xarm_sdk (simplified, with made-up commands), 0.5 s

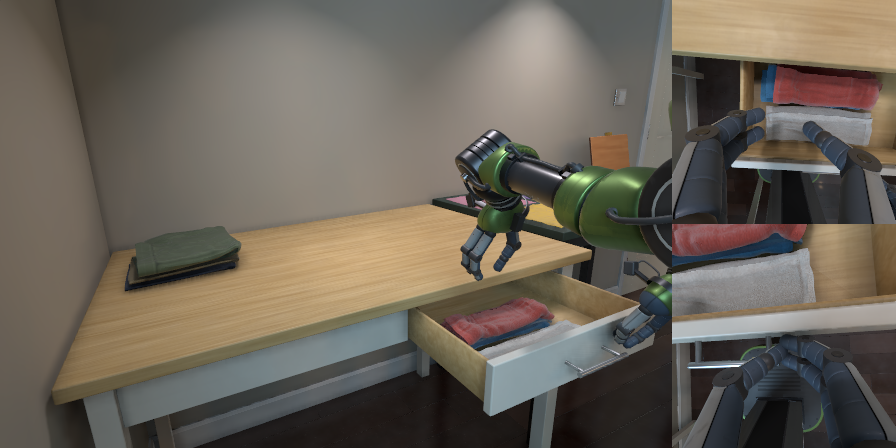R 249 -110 764, 42 10 -90, 4 -99 -9, 0, tips 0 -5 144, 12 4 146, -12 3 146. L 394 96 897, 25 0 -97, -1 -100 0, 41, tips 0 30 146, 12 -29 147, -12 -29 147. Base. Camera -130 625 1184, 89 -37 -26, -39 -92 -5
right.set_servo_cartesian([248.8, -110.4, 764.1, -174.0, -25.1, -0.4])
right.set_gripper_position(0)
right.move_thumb(0.0, -4.5, 144.0)
right.move_index(11.5, 4.3, 145.5)
right.move_middle(-11.5, 3.3, 146.0)
left.set_servo_cartesian([393.9, 95.8, 897.2, -179.9, -14.2, -0.3])
left.set_gripper_position(280)
left.move_thumb(0.0, 29.6, 145.8)
left.move_index(11.5, -28.8, 146.6)
left.move_middle(-11.5, -29.1, 146.7)
base.move(0.0, 0.0, 0.0)

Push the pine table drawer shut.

right.set_servo_cartesian([298.9, -110.5, 763.0, -173.7, -33.9, -0.5])
right.move_thumb(0.0, -3.3, 144.1)
right.move_index(11.5, 4.7, 145.7)
right.move_middle(-11.5, 3.3, 145.5)
left.set_servo_cartesian([394.3, 95.9, 897.0, -179.9, -14.2, -0.3])
left.set_gripper_position(279)
left.move_thumb(0.0, 29.5, 145.6)
left.move_index(11.5, -29.5, 146.1)
left.move_middle(-11.5, -29.0, 146.3)
base.move(-0.2, 0.0, 0.0)
